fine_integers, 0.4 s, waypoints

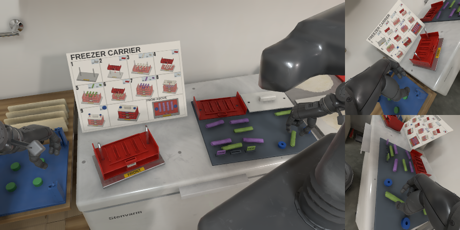R 277 -497 54, 0 0 -100, 81 59 0, 14, tips 15 26 125, 15 67 125, 6 43 75, -10 41 66, -22 39 59. L 513 280 194, 0 0 -100, -68 73 0, 31, tips 15 -24 124, 23 -70 125, 6 -70 125, -10 -40 66, -21 -39 60. Base. Camera -43 246 782, 61 -39 -69, -54 -84 0
27736,-49664,5372,14282,27943,2,1393,1511,2636,12463,1550,6717,12547,621,4341,7456,-984,4070,6587,-2171,3898,5927,51316,28042,19359,-11541,29195,-69,3115,1525,-2386,12404,2323,-6967,12485,598,-7036,12485,-958,-4045,6634,-2119,-3941,6007,0,0,0

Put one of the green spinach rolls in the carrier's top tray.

27620,-49657,2508,14286,27939,9,1405,1507,2658,12461,1530,6768,12594,612,4329,7501,-987,4070,6537,-2153,3896,5936,51300,28059,19362,-11548,29207,-72,3147,1537,-2353,12410,2321,-6987,12489,596,-7049,12486,-960,-4042,6552,-2101,-3943,6019,-8,19,2
